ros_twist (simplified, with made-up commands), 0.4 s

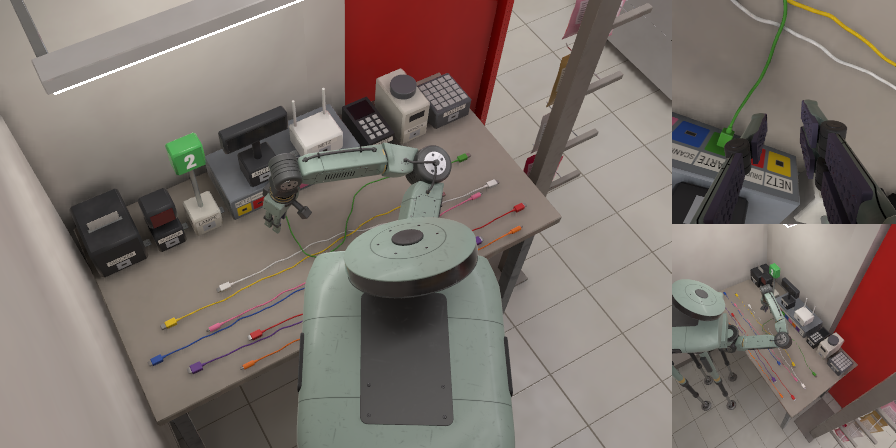R 500 299 103, 11 16 -98, -84 55 0, 31. Base. Camera -577 99 1771, 54 2 -84, 3 -100 -1

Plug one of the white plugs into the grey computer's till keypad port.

twist: {linear: {x: -0.089, y: 0.076, z: -0.014}, angular: {x: 0.00, y: 0.00, z: 0.67}}
gripper: {position: 0.031}
cmd_vel: {linear: {x: 0.000, y: 0.000}, angular: {z: 0.000}}
